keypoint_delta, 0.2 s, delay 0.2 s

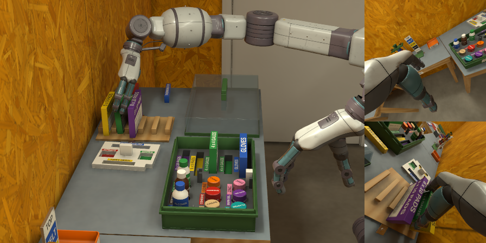R -220 803 1818, -31 95 2, -7 0 -100, 108, tips 22 -7 154, 29 121 156, 6 122 154. L 257 641 1019, 0 100 0, 100 0 5, 119, tips 21 14 152, 30 -130 154, 6 -130 154. Base. Camera 913, -1 44 90, 100 2 0

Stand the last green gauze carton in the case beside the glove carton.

R500497500498500482501500517t500503500i500503499m500496500 L500500500 B500500500
